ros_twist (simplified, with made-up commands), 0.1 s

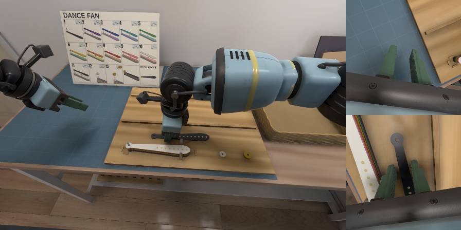R 476 37 29, -1 14 -99, 100 3 0, 26. L 507 301 123, 41 -30 -86, -58 -81 0, 24. Base. Camera 215 5 432, 65 4 -76, 6 -100 0

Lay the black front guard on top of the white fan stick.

right_twist: {linear: {x: 0.006, y: 0.009, z: -0.013}, angular: {x: 0.00, y: 0.00, z: 0.00}}
right_gripper: {position: 0.026}
left_twist: {linear: {x: 0.000, y: 0.000, z: 0.000}, angular: {x: 0.00, y: 0.00, z: 0.00}}
left_gripper: {position: 0.024}
cmd_vel: {linear: {x: 0.000, y: 0.000}, angular: {z: 0.00}}
